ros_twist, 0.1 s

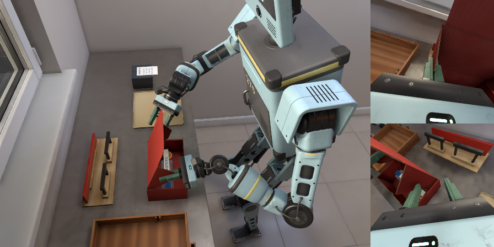R 487 -56 951, 57 51 -64, 66 -75 -1, 58. L 499 196 945, 98 -4 -18, -3 -100 3, 1. Base. Camera 530 771 1841, -13 -67 -73, -98 20 0

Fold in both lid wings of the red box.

right_twist: {linear: {x: -0.036, y: -0.034, z: -0.021}, angular: {x: -0.01, y: -0.05, z: 0.28}}
right_gripper: {position: 0.058}
left_twist: {linear: {x: -0.035, y: 0.005, z: -0.039}, angular: {x: -0.03, y: -0.53, z: -0.08}}
left_gripper: {position: 0.000}
cmd_vel: {linear: {x: 0.000, y: 0.000}, angular: {z: 0.00}}
